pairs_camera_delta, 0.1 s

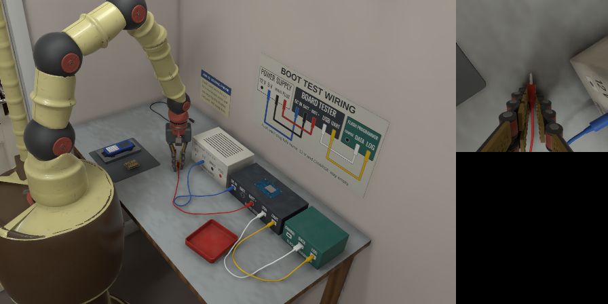R -192 49 1672, -7 80 60, 99 -3 16, 10. Base. Camera 1065, 8 -80 -59

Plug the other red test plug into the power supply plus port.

position x=+1 y=-4 z=-3 grip=-10 | base forward=+0 left=+0 turn_left=+0.0
